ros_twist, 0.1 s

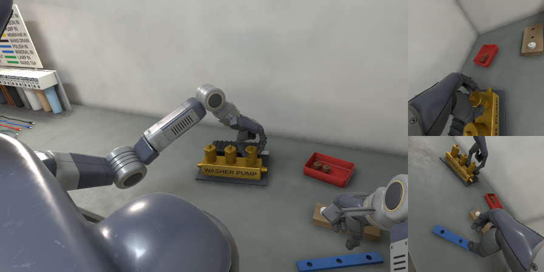R 447 -339 96, 0 0 -100, 84 54 0, 28, tips 15 26 125, 24 68 126, 7 69 126, -10 41 66, -22 39 59. L 638 -38 106, 0 0 -100, -78 63 0, 29, tips 15 -25 124, 24 -69 125, 6 -70 125, -10 -40 62, -21 -40 56. Base. Camera -1 -333 594, 69 51 -51, 54 -84 -11

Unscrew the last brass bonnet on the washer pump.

right_twist: {linear: {x: 0.000, y: 0.000, z: 0.000}, angular: {x: 0.00, y: 0.00, z: 0.00}}
right_gripper: {position: 0.028}
right_thumb: {thumb_x: 0.000, thumb_y: 0.000, thumb_z: 0.000}
right_index: {index_x: 0.000, index_y: 0.000, index_z: 0.000}
right_middle: {middle_x: 0.000, middle_y: 0.000, middle_z: 0.000}
right_ring: {ring_x: 0.000, ring_y: 0.000, ring_z: 0.000}
right_little: {little_x: 0.000, little_y: 0.000, little_z: 0.000}
left_twist: {linear: {x: 0.000, y: 0.000, z: 0.000}, angular: {x: 0.00, y: 0.00, z: 2.03}}
left_gripper: {position: 0.014}
left_thumb: {thumb_x: -0.002, thumb_y: 0.018, thumb_z: 0.010}
left_index: {index_x: 0.000, index_y: 0.000, index_z: 0.000}
left_middle: {middle_x: 0.002, middle_y: -0.002, middle_z: 0.010}
left_ring: {ring_x: 0.000, ring_y: 0.000, ring_z: 0.000}
left_little: {little_x: -0.002, little_y: -0.001, little_z: -0.015}
cmd_vel: {linear: {x: 0.000, y: 0.000}, angular: {z: 0.00}}
